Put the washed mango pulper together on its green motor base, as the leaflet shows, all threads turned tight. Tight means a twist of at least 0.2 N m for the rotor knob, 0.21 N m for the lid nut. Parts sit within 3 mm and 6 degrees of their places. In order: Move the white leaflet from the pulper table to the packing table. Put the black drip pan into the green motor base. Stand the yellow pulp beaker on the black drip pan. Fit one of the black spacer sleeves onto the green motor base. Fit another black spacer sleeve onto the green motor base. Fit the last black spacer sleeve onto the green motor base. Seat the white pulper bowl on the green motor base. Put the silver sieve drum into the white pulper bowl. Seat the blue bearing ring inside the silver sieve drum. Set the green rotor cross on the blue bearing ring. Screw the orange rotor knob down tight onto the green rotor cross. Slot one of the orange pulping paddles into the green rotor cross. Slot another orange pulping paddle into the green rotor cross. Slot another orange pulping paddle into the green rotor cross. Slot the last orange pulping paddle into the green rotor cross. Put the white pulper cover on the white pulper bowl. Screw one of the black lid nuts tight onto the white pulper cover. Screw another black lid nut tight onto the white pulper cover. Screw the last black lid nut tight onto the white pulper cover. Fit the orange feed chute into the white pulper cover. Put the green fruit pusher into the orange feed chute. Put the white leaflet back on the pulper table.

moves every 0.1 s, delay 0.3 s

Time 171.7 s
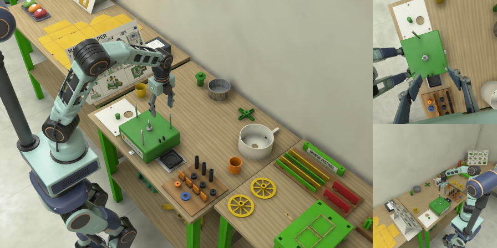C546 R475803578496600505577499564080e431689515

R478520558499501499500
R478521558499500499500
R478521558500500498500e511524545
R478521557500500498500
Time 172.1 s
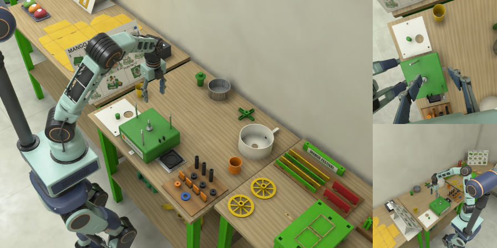C546 R465807604496600504577500564080e438695531

R479521557
R479523558500500499500
R479525555
R480529552501500498500
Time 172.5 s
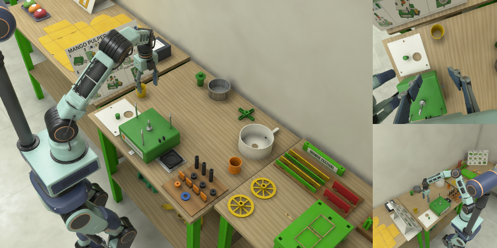C546 R455816629498600501577501563080e443706552

R485531542501500498500
R490532529
R496528515
R499521506
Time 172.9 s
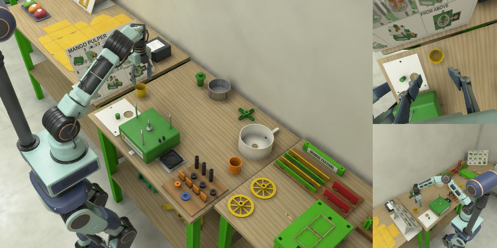C546 R445827653499600500577501563080e440721573

R501512501
R501505500
R501501500500500500500
hold
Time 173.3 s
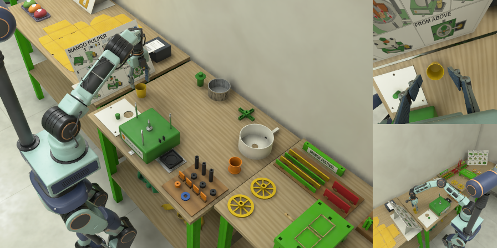C546 R442839662499600500577500563080e438732582

hold
R500506500
R500513500500500499500
R500518500
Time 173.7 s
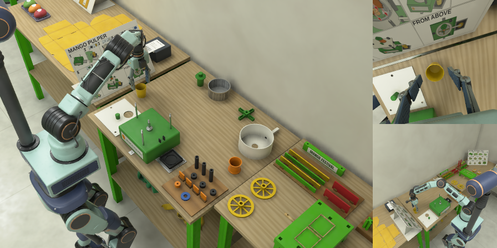C546 R443840662499600500577500563080e438732583

R500516500
R501509500
R500503499
hold
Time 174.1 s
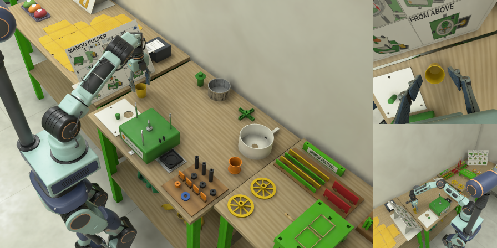C546 R442845662500600500577500563080e438735584

R500500500500500500460
R501500500500500500460
R500500500500500500460
R500500500500500500460
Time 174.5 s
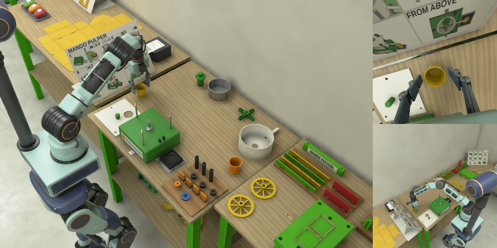C546 R442848661500600500577500563080e438736584

R500500500500500500460
R500500500500500500490
R500500500500500500490
R500500500500500500490
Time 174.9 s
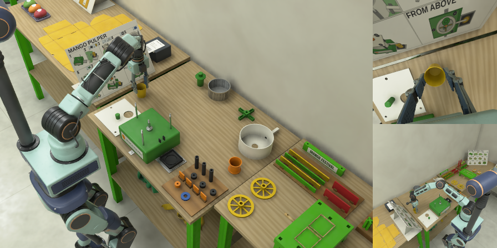C546 R443848662500600500577500563056e438736584

hold
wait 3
R500488500
R501474499e502487492
R503458493
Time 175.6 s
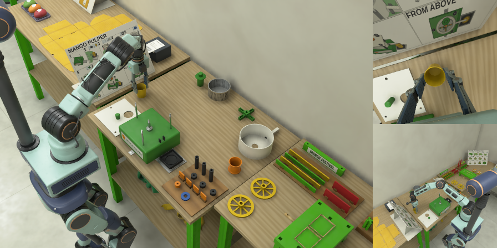C546 R443848662500600500577500563055e438736584

R506448486
R510446474
R513452463
R517460454
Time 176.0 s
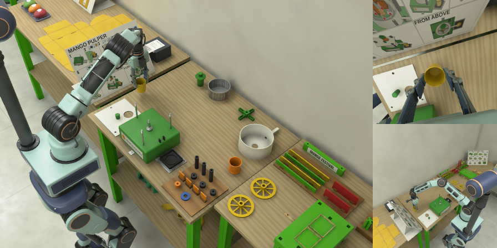C546 R444834660501600501577499563055e439730581

R520467449
R521474445
R522479443e499474452
R522482442e497477453
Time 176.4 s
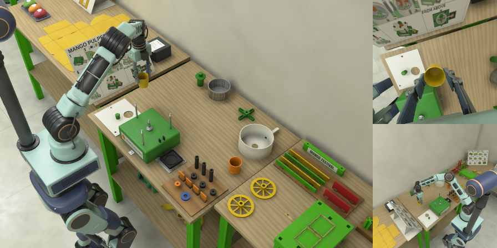C546 R450815643501600501577498563055e439712565

R522482442
R522482441
R522483441
R523486441
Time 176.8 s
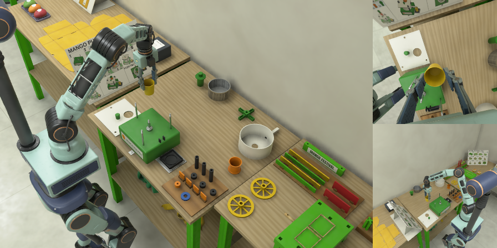C546 R460805618501600501577498563055e438699544

R523489441
R523495441499501501500
R523500439
R522510442
